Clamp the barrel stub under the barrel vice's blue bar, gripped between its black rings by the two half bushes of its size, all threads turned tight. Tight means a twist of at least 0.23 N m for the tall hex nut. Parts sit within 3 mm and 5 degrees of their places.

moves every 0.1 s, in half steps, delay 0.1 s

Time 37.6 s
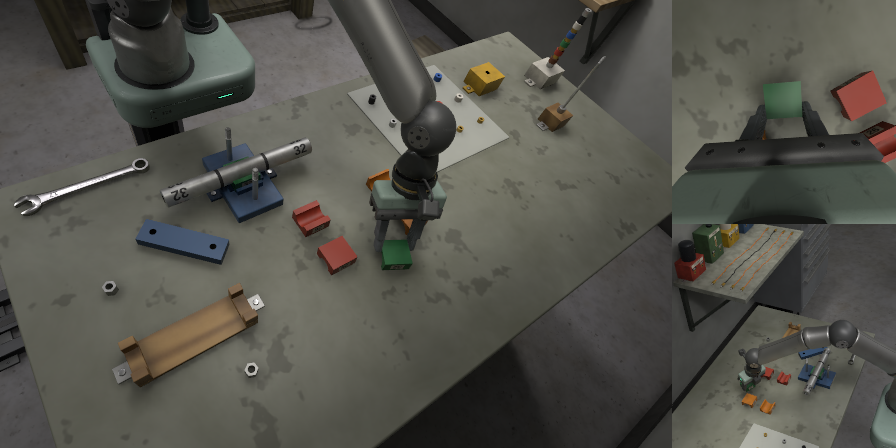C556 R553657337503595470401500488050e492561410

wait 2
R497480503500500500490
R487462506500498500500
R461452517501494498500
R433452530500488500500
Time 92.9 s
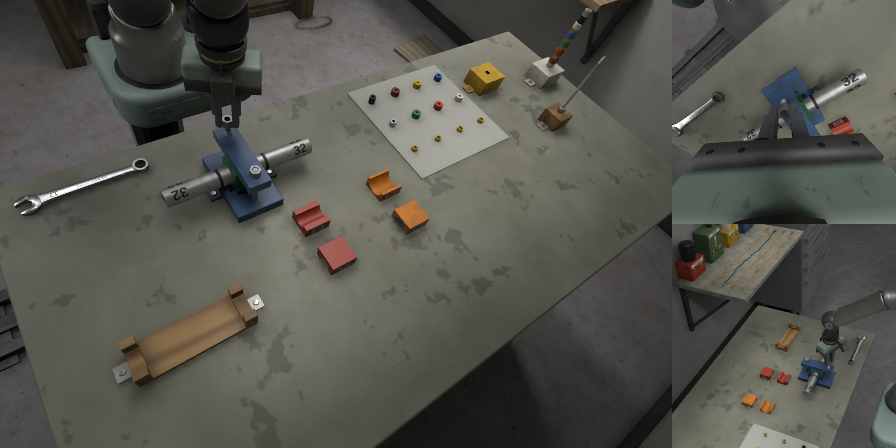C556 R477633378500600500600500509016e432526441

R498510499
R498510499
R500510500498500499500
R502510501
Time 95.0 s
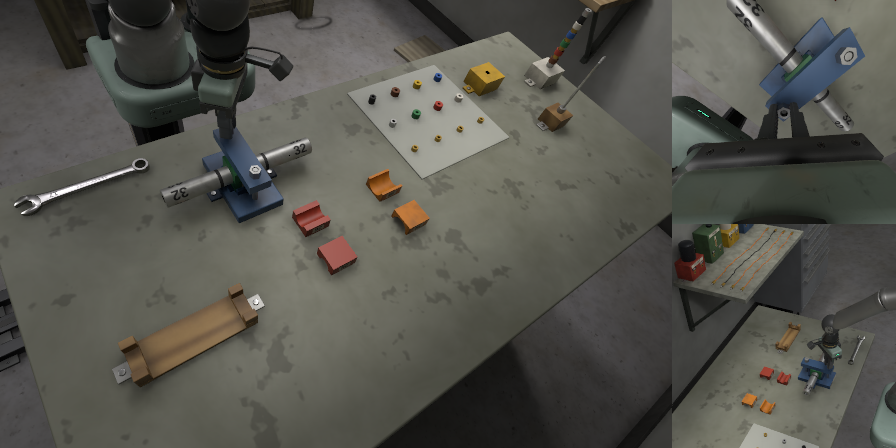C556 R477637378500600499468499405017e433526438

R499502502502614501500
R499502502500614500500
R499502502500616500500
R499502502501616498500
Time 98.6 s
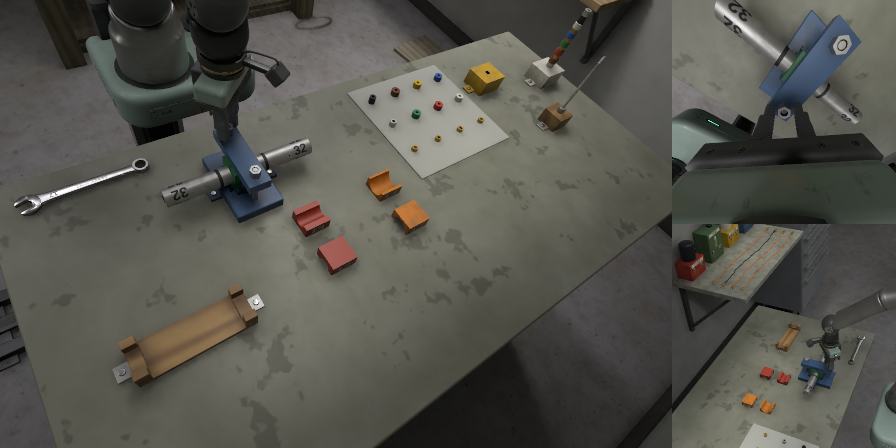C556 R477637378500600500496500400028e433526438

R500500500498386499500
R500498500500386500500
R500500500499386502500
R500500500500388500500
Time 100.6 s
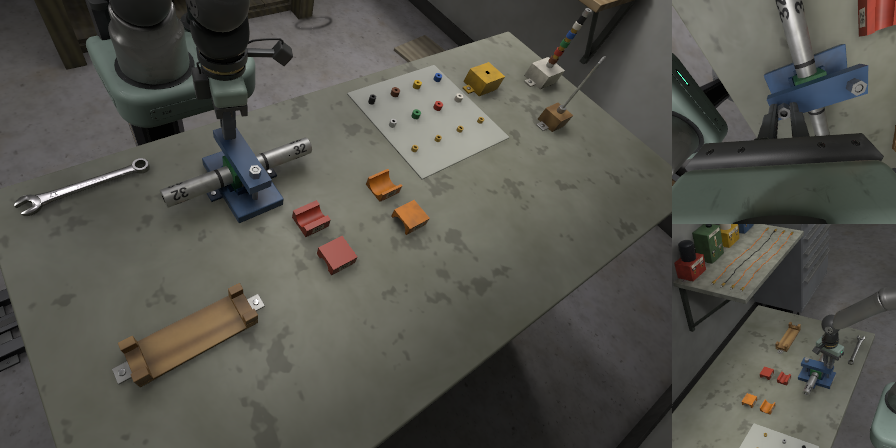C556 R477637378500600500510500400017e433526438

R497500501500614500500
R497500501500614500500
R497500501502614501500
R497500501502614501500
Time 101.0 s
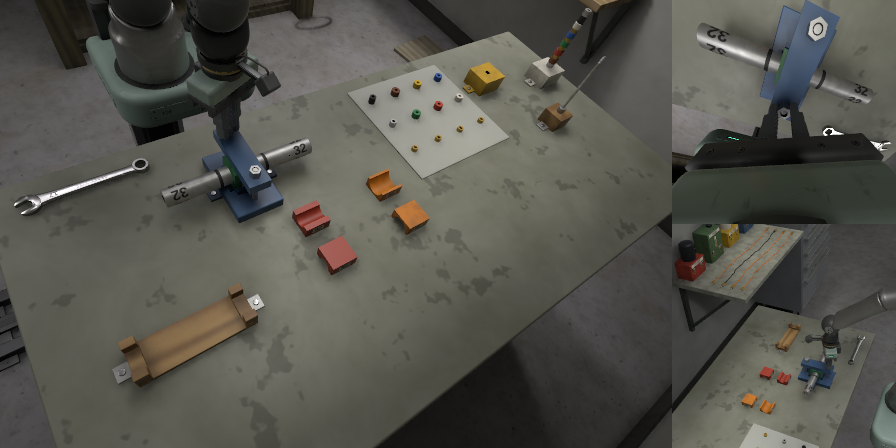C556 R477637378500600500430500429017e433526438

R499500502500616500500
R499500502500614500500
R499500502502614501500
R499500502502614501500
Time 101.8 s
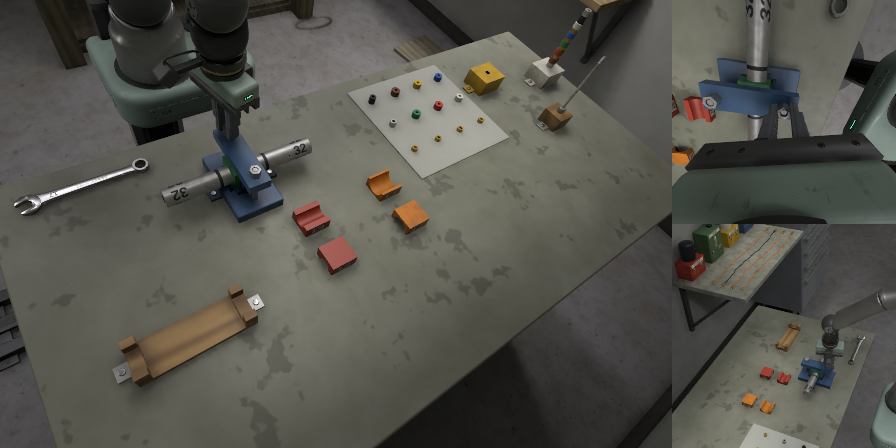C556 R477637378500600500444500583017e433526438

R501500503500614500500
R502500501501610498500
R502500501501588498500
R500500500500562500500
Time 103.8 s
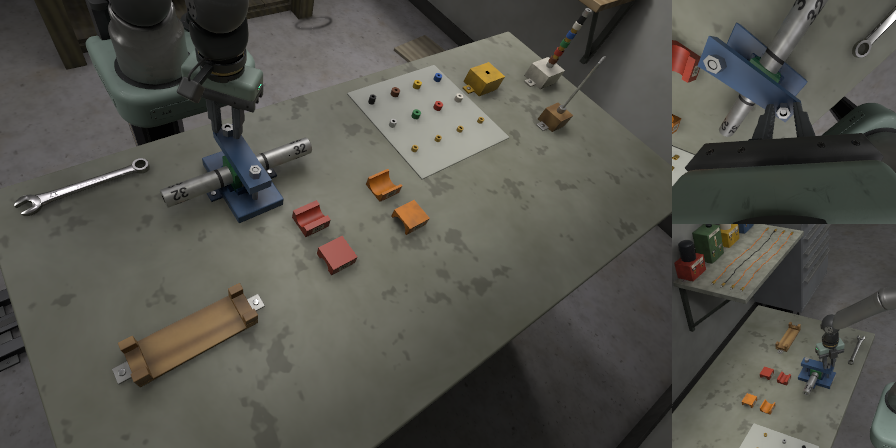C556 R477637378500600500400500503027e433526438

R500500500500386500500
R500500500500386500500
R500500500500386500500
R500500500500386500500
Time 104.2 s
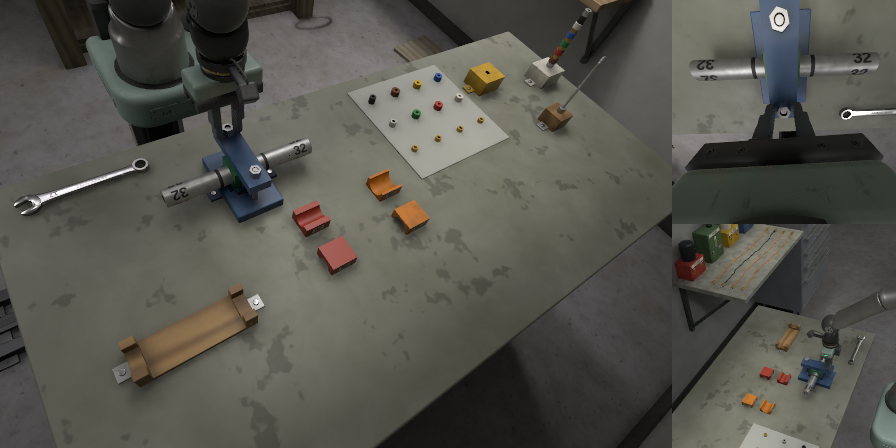C556 R477637378500600500434500425027e433526438

R500500500498388499500
R500500500498388499500
R500500500500386500500
R500500500500386500500
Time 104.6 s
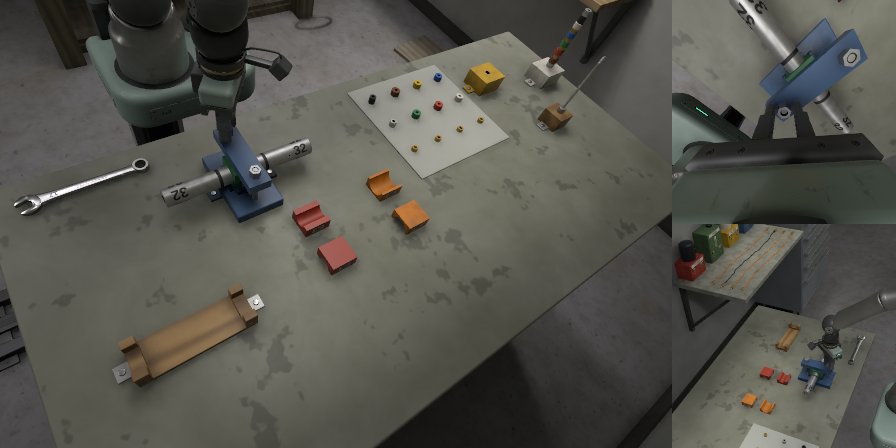C556 R477637378500600500515500401027e433526438

R500500500500386500500
R500500500499386502500
R500500500500386500500
R500500500500390500500
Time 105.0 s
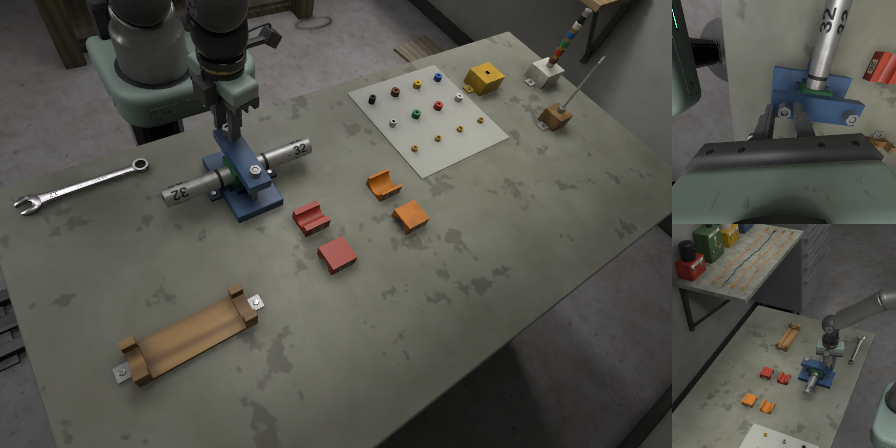C556 R477637378500600500586500448027e433526438

R500500500498412499500
R502500501500440500500
R500498500500468500500
hold
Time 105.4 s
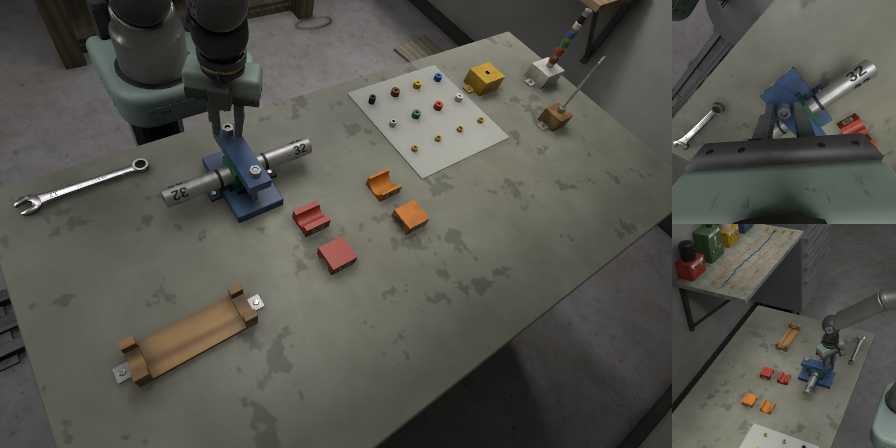C556 R477637378500600500600500505027e433526438

hold
hold
R500500500500524500488
R500500500500550500500
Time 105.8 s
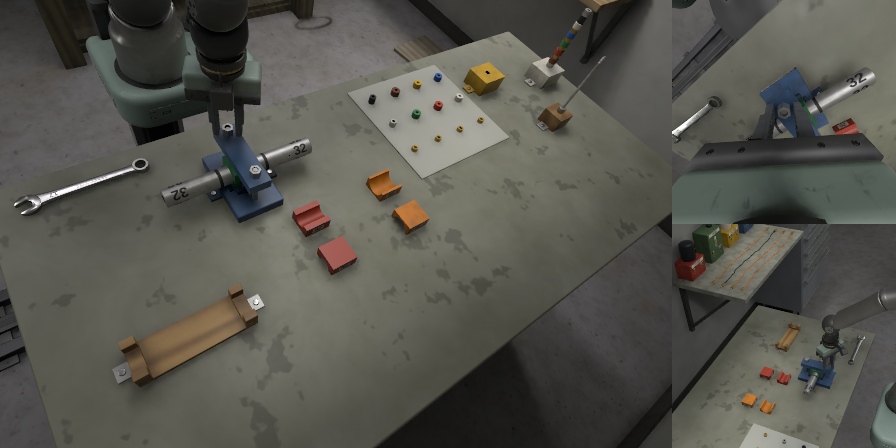C556 R477637378500600499600500504027e433526438

R500502500500578500500
R500502500500602500500
R500502500500612500500
R500502500500614500500
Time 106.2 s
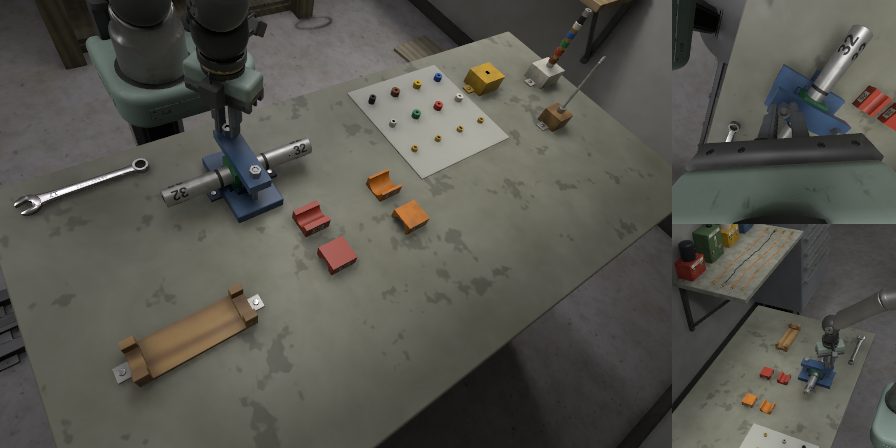C556 R477637378500600499581500442017e433526438

R500502500500614500500
R500502500500612500500
R500502500501614498500
R500502500501614498500
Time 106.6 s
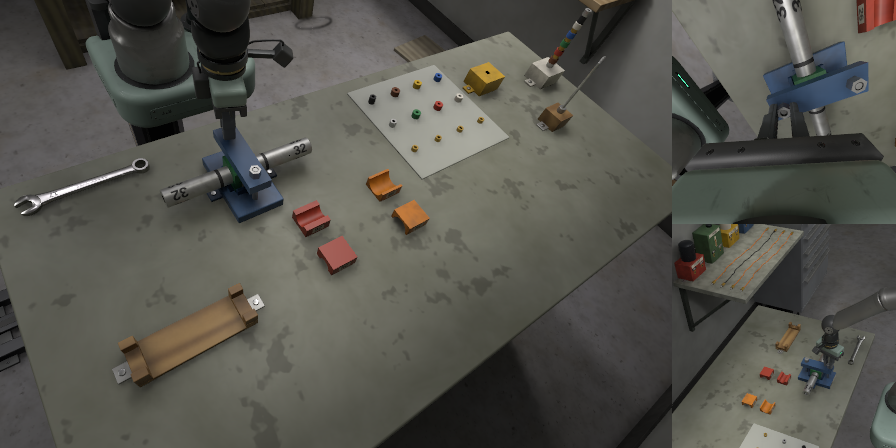C556 R477637378500600499507499400017e433526438

R499502502500614500500
R499500502500614500500
R499500502502614501500
R499500502502614501500
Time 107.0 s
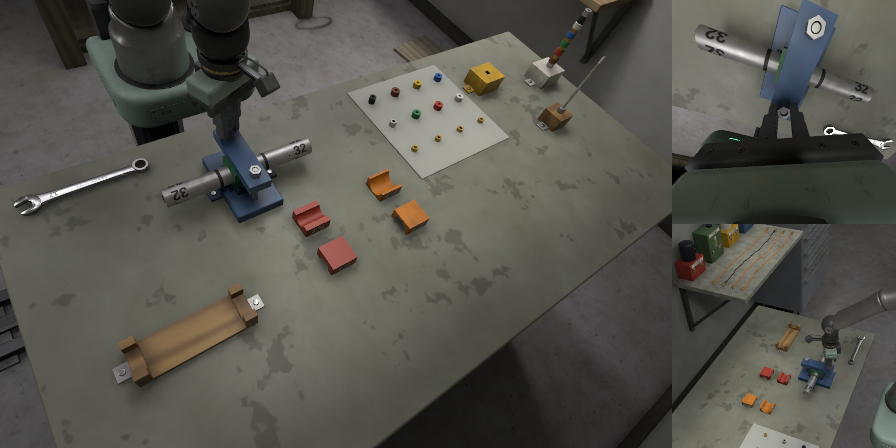C556 R477637378500600500428499431017e434526438

R499500502500614500500
R499500502500614500500
R499500502501612498500
R499500502501614498500
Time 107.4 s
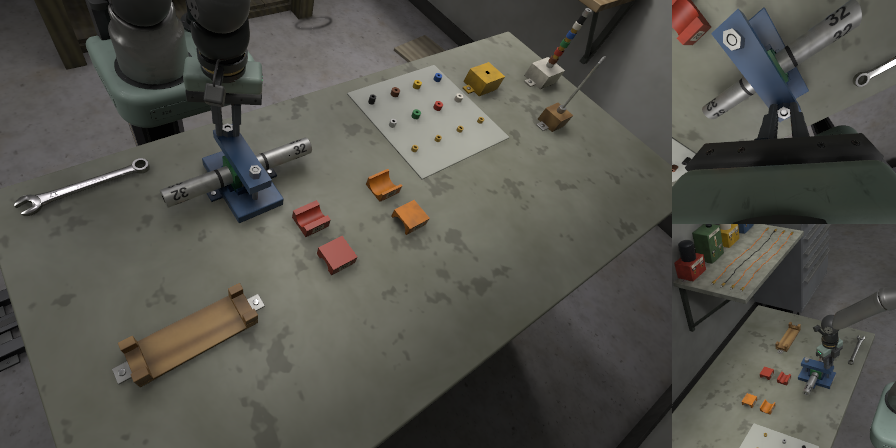C556 R477637378500600500401500511017e433526438

R499500502500614500500
R499500502500614500500
R499500502500614500500
R499500502503612499500
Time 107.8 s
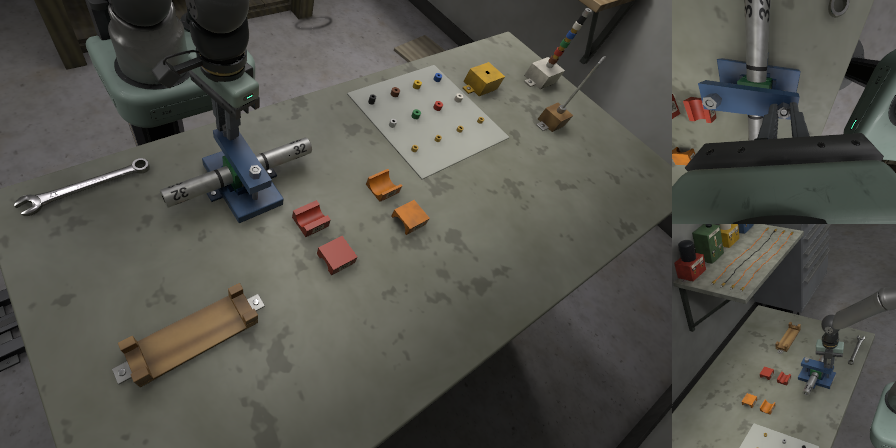C556 R477637378500600500445500583017e433526438

R500500500501614498500
R500500500500610500500
R500500500500588500500
R500500500500562500500
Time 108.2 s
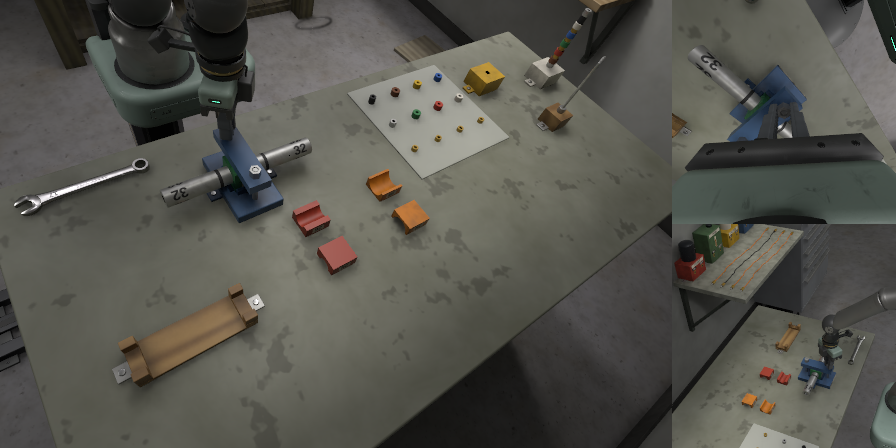C556 R477638378501600500525500597017e433526438

R500500500500532500500
hold
hold
R500500500500478500510
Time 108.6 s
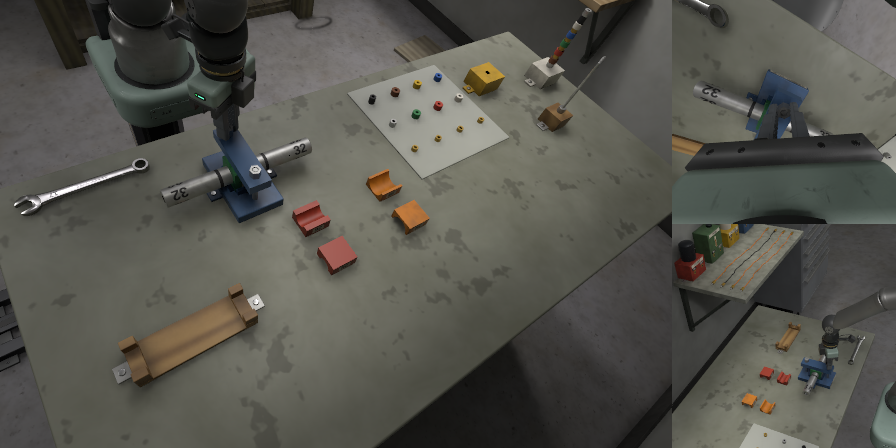C556 R477638378501600500544500590017e433526438

R500500500500450500500
R500500500500420500500
R500500500500398500500
R500500500500388500500
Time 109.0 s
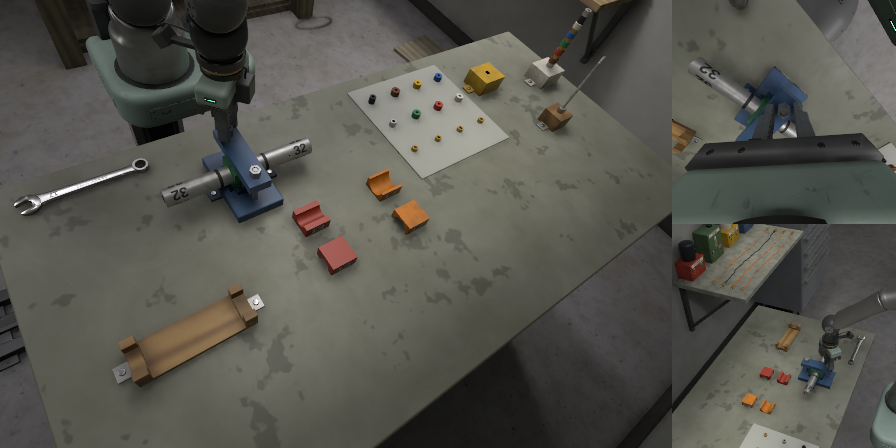C556 R477638378501600500510500600027e433526438

R500500500500386500500
R500500500500388500500
R500500500500388500500
R500500500500386500500
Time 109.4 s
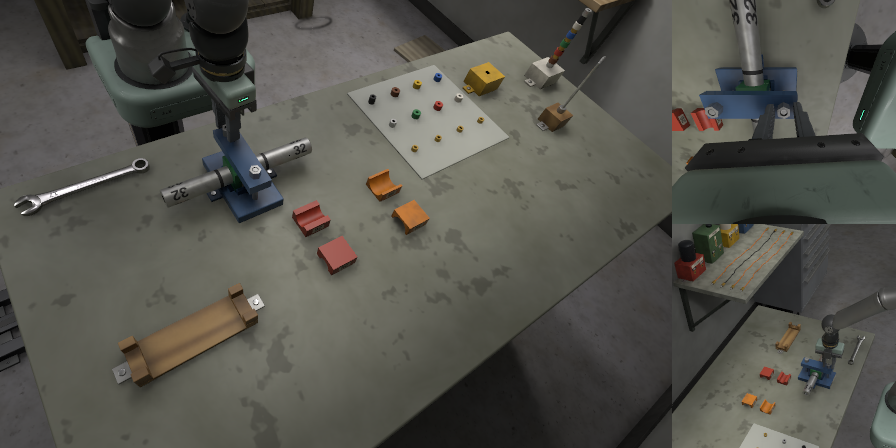C556 R477638378500600501423500564027e433526438

R500500500500386500500
R500500500500386500500
R500500500500386500500
R500500500500386500500
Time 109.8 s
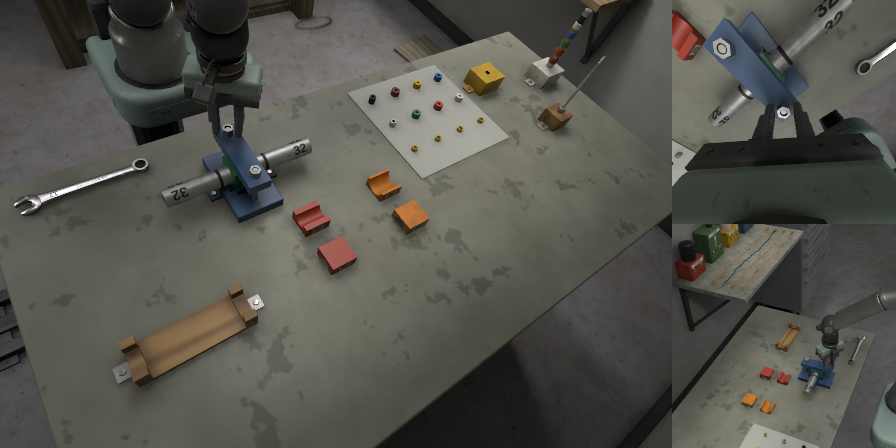C556 R477638378500600501402500482027e434526437

R500500500500386500500
R500500500498386499500
R500500500498386499500
R500500500500386500500
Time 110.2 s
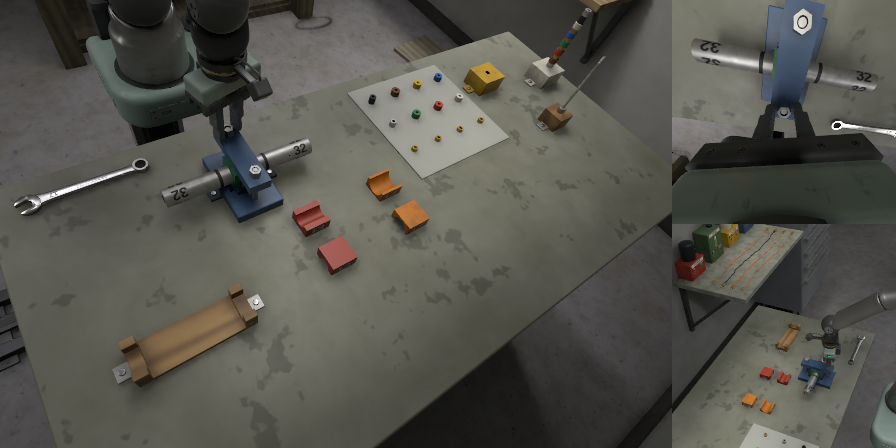C556 R477638378500600500452500413027e433526438

R500500500500388500500
R500500500500386500500
R500500500499386502500
R500500500499386502500
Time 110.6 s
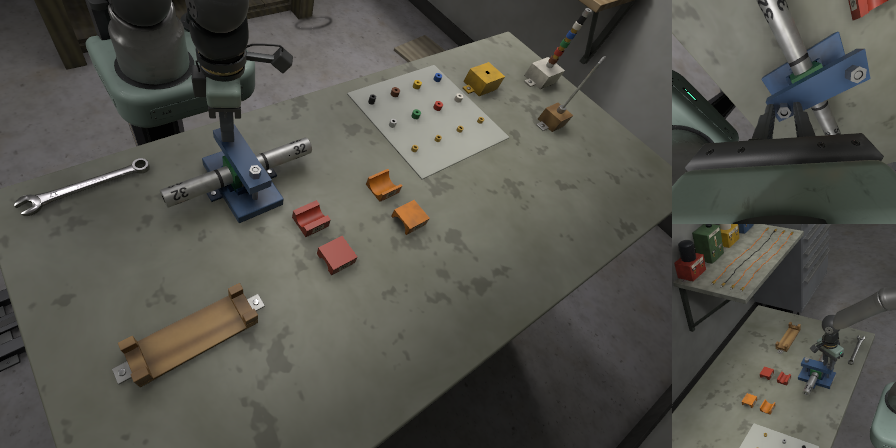C556 R477638378500600500536500407027e433526438

R500500500500386500500
R500500500500386500500
R500500500500392500500
R500500500500412500500
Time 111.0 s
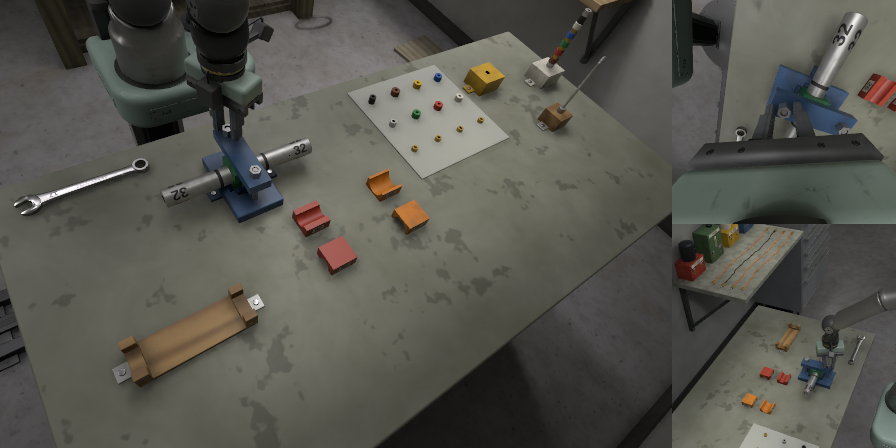C556 R477638378500600500595500468027e433526438

R500500500500438500500
R500500500500468500500
hold
hold
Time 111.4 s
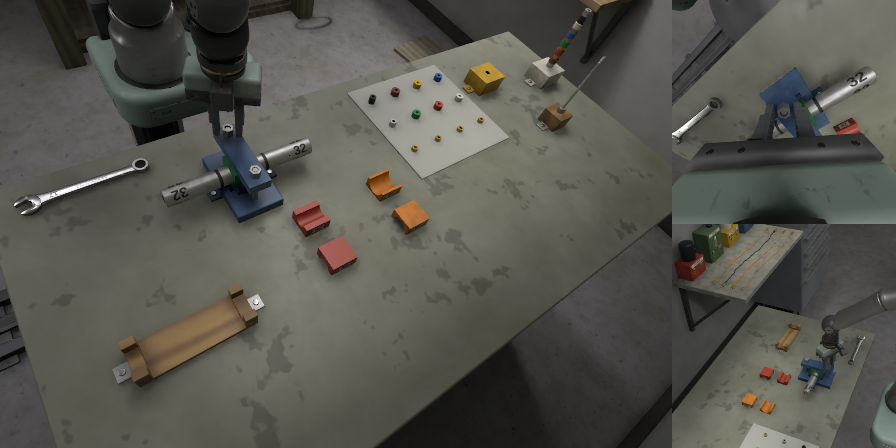C556 R477638378500600500600500506027e433526438

R500500500501524498488
R500500500501550498500
R500500500500578500500
R500500500500602500500
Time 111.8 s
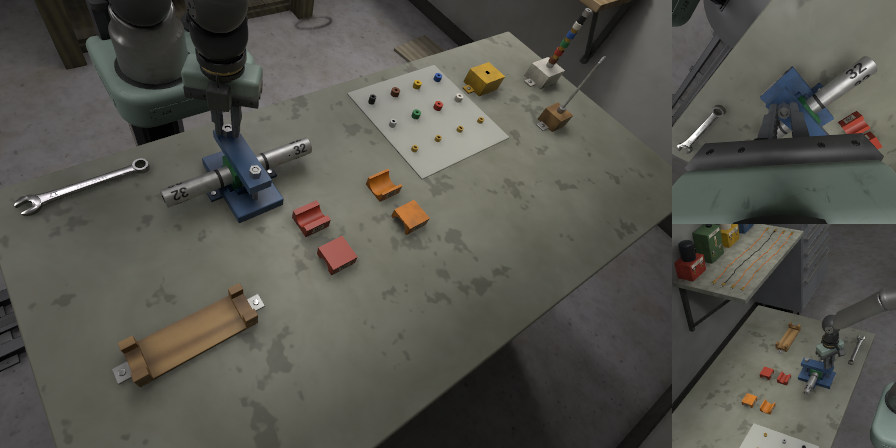C556 R477638378501600500598499480017e433526438

R500500500500612500500
R500500500500614500500
R498500499500614500500
R498500499500614500500
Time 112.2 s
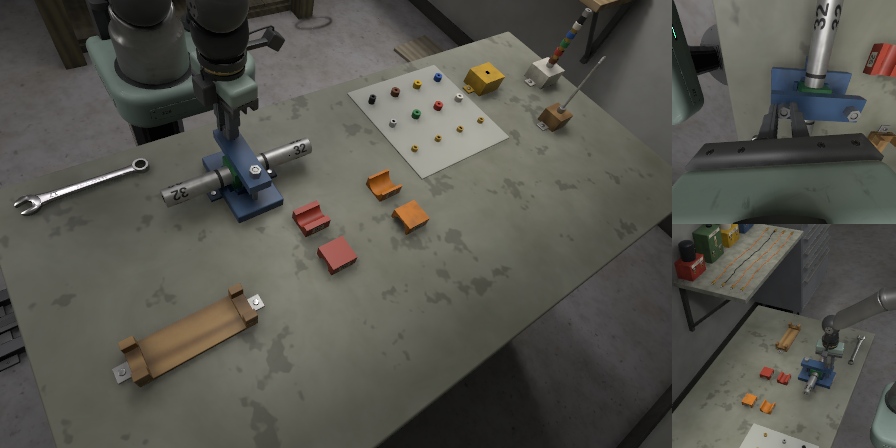C556 R477638378500600499549499413017e433526438

R498500499500614500500
R499500502500614500500
R499500502500614500500
R499500502502614501500
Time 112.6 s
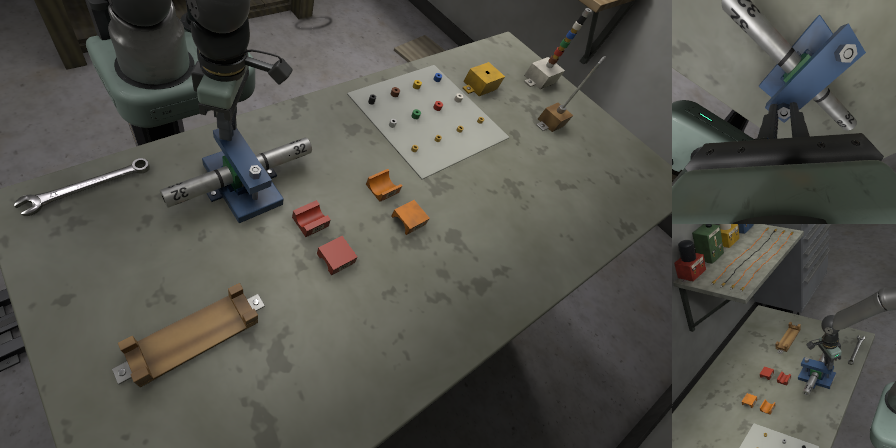C556 R477638378500600499464499407017e433526438

R497500501502614501500
R499500502500614500500
R499500502500614500500
R499500502500614500500
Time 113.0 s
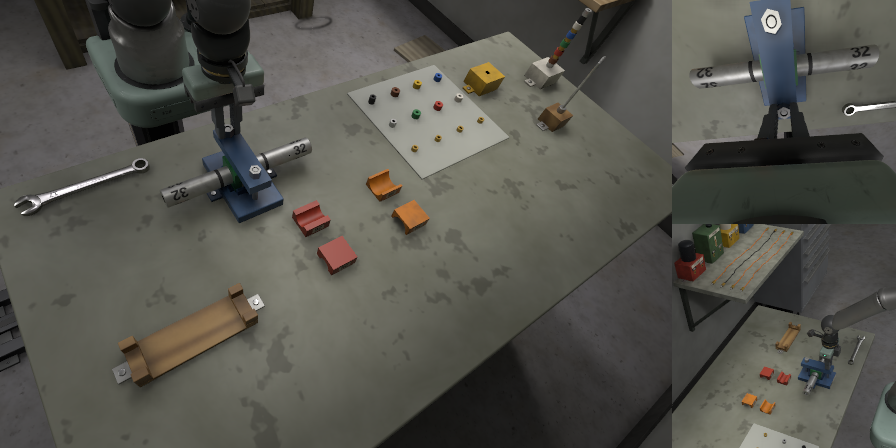C556 R477638378499600500405500468017e434526437

R499500502500614500500
R499500502501612498500
R499500502501612498500
R499500502500614500500
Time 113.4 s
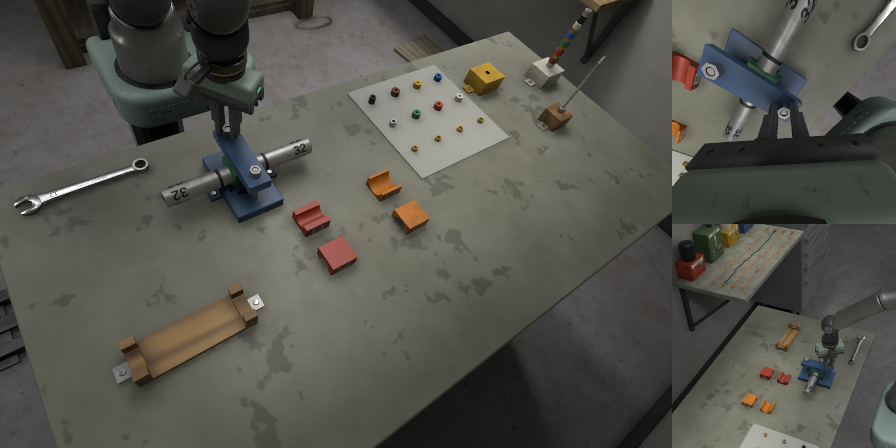C556 R477638378500600500414500552017e434526437

R499500502500614500500
R499500502500614500500
R499500502502614501500
R500500500501610498500
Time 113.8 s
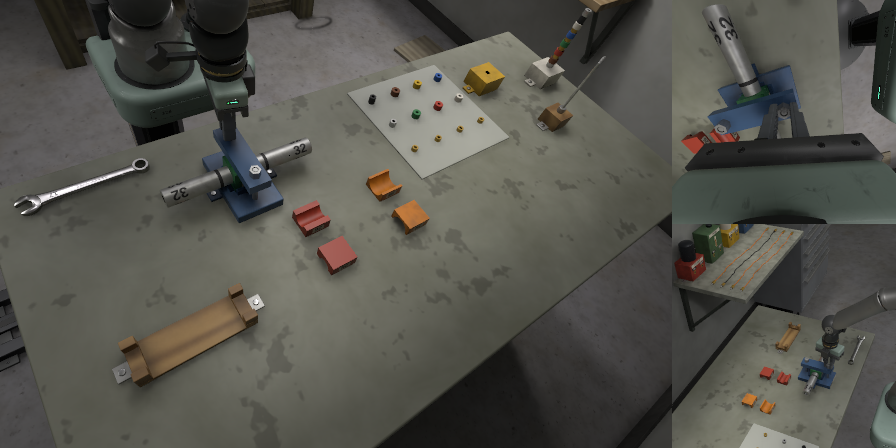C556 R477638378500600500485500599017e434526438

R500500500500588500500
R500500500500562500500
R500500500500532500500
hold
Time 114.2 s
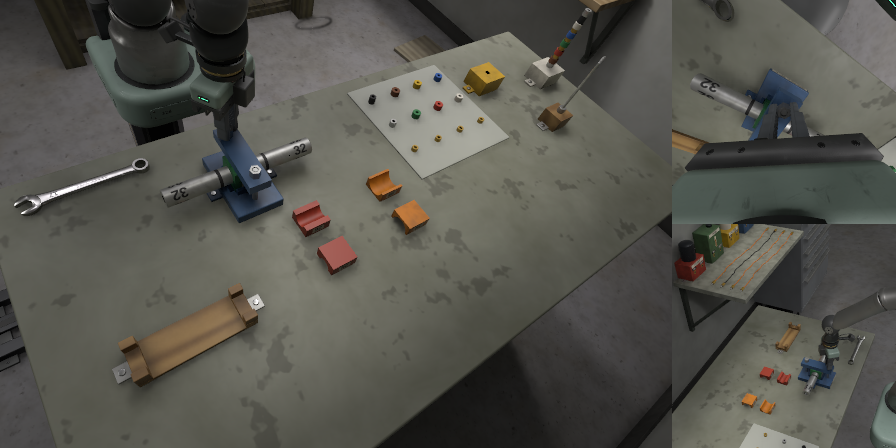C556 R477638378501600500543500590017e433526438

hold
R500500500500476500510
R500500500500450500500
R500500500500422500500
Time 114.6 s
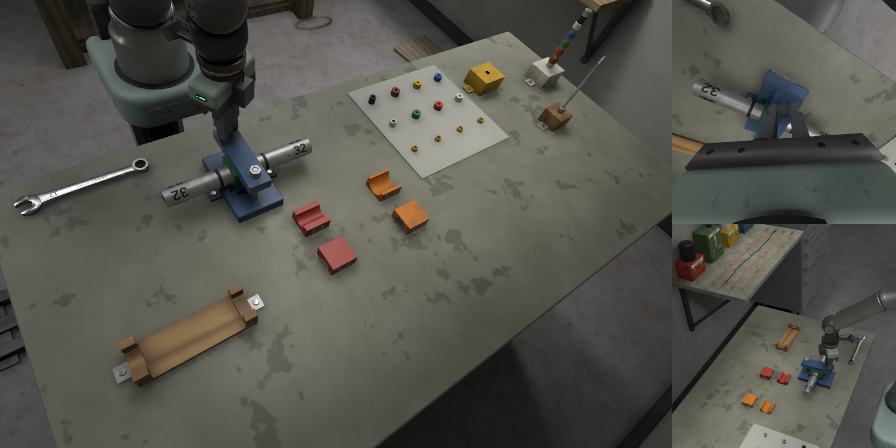C556 R477638378501600500533500595017e433526438

R500500500500398500500
R500500500500388500500
R500500500500386500500
R500500500500386500500
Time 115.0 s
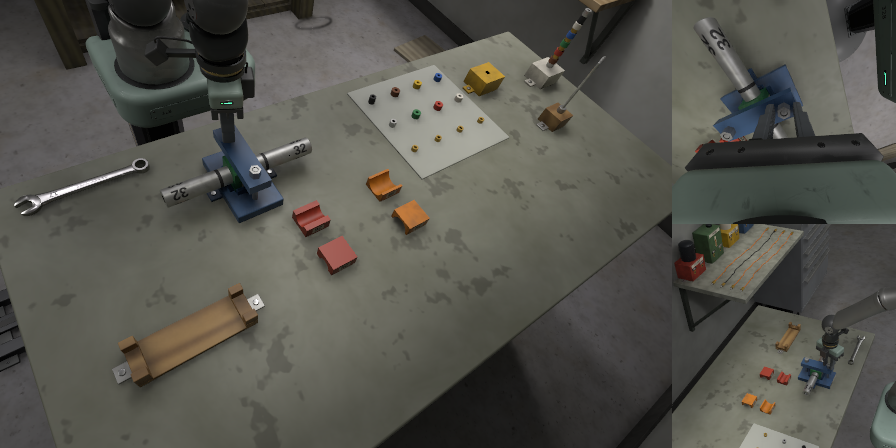C556 R477638378500600500457500590027e434526437

R500500500500386500500
R500500500500386500500
R500500500500386500500
R500500500500386500500
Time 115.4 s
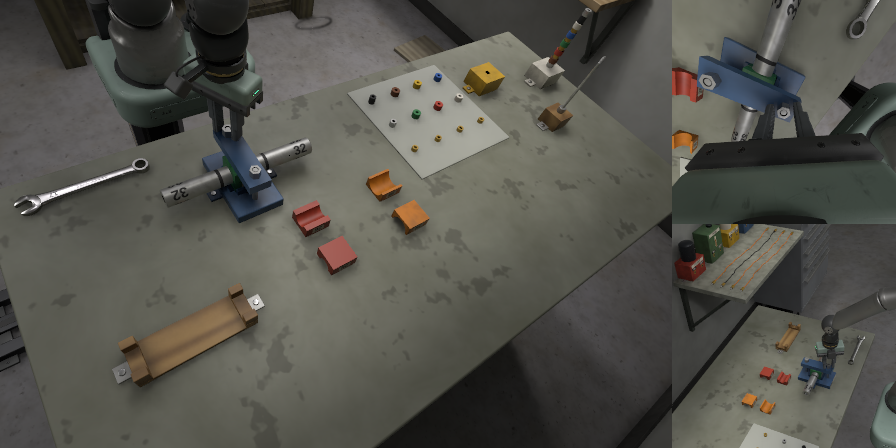C556 R477638378500600501403500525027e434526437

R500500500500388500500
R500500500500388500500
R500500500500386500500
R500500500500386500500
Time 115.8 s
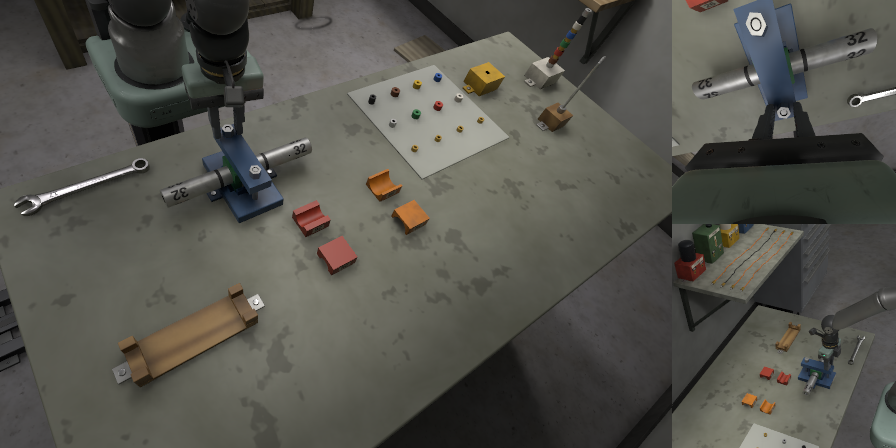C556 R477638378500600500419500442027e434526437

R500500500498386499500
R500500500498386499500
R500500500500386500500
R500500500500386500500
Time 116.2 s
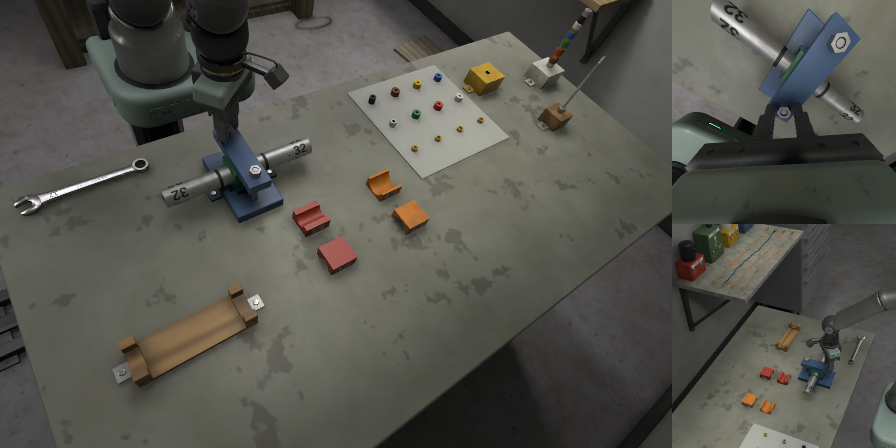C556 R477638378500600500493500400027e433526438

R500500500500386500500
R500500500499388502500
R500500500500386500500
R500500500500386500500
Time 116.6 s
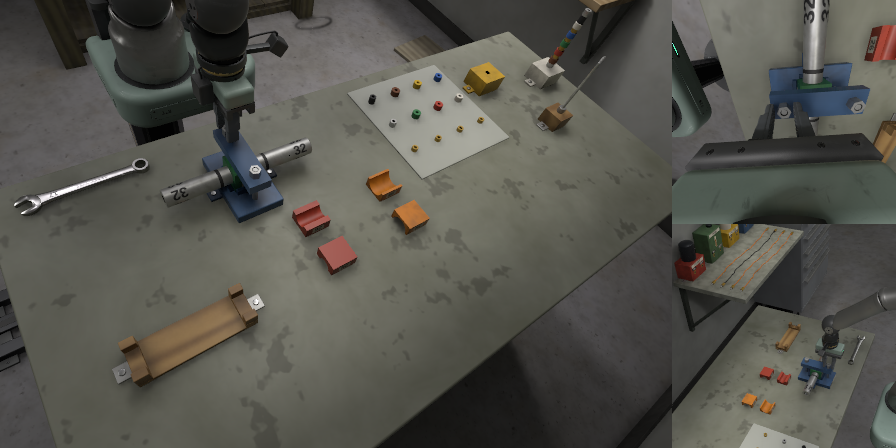C556 R477638378500600500572500431027e434526438

R500500500498390499500
R502500501500412500500
R500500500500440500500
R500500500500468500500
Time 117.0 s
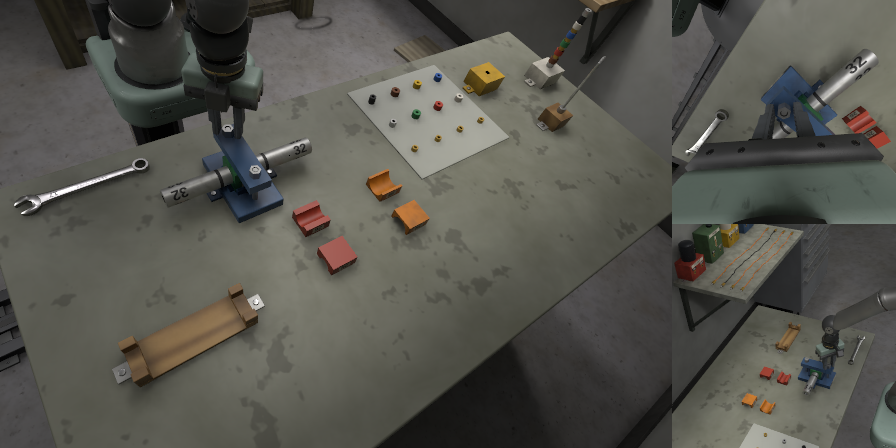C556 R477638378500600500600500497027e434526438

hold
R500500500
hold
R500500500500504500482
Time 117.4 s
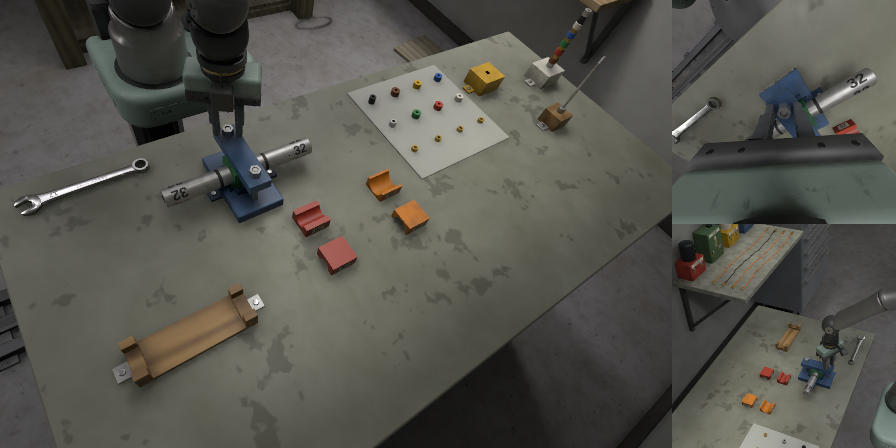C556 R477638378500600500600500506027e433526438

R500500500500520500500
R500500500500540500500
R500500500500570500500
R500500500500594500500
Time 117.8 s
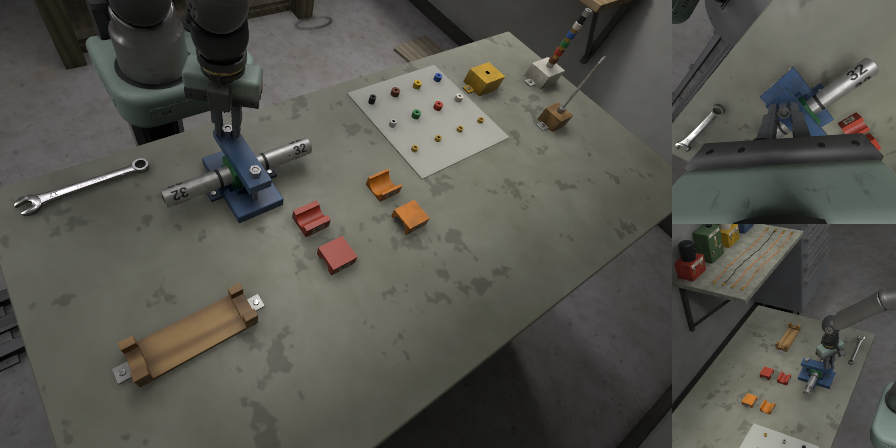C556 R477638378500600500599500483018e433526438

R500500500500604500500
R500500500500606500500
R498500499500606500500
R498500499500606500500
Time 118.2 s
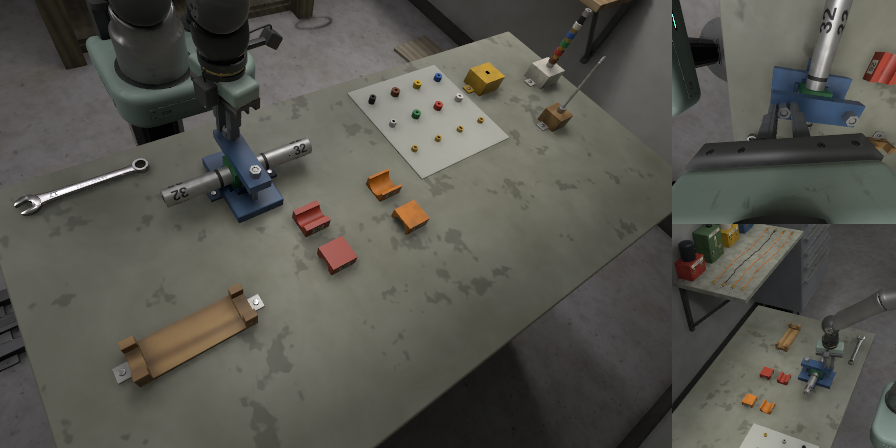C556 R477638378500600500557500418018e434526438

R498500499500606500500
R498500499500606500500
R497500501500606500500
R497500501500608500500
